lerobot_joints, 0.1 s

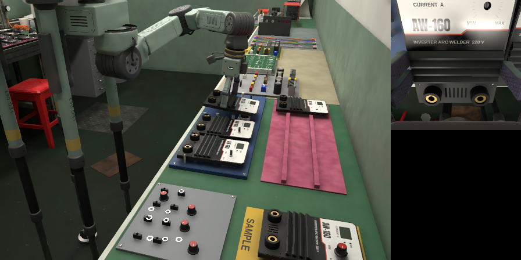R joints -77 103 77 125 68 97 130, 570 77 868, -10 0 -99, -1 -100 0, 111. Torso joints 577. Base. Camera 735 -927 1264, -24 86 -45, 96 26 0
{"j1.pos": -76.6, "j2.pos": 102.5, "j3.pos": 76.9, "j4.pos": 125.0, "j5.pos": 67.5, "j6.pos": 97.1, "j7.pos": 130.1, "grip.pos": 93, "t1.pos": 577.1, "forward.pos": 0.0, "left.pos": 0.0, "turn_left.pos": 0.0}

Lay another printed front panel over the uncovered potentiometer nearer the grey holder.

{"j1.pos": -76.1, "j2.pos": 102.6, "j3.pos": 77.6, "j4.pos": 125.0, "j5.pos": 68.1, "j6.pos": 96.9, "j7.pos": 129.3, "grip.pos": 83, "t1.pos": 577.1, "forward.pos": -0.2, "left.pos": 0.0, "turn_left.pos": 0.0}
